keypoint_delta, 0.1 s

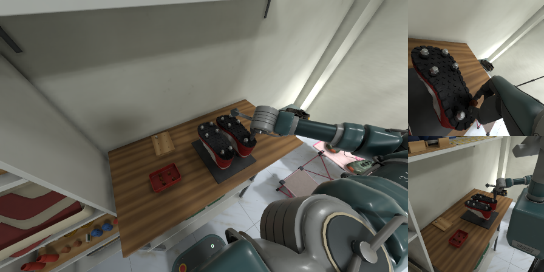R 230 484 417, 1 100 1, 51 -1 86, 4, tips 17 33 124, 16 59 125, 7 45 63, -10 43 56, -22 42 51. Base. Head -30 49. Camera 677, 0 76 65, 100 0 0

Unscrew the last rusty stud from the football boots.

R501500500501501502496501494t498514495i503483494m500500500r500499500l501500500 B500500500
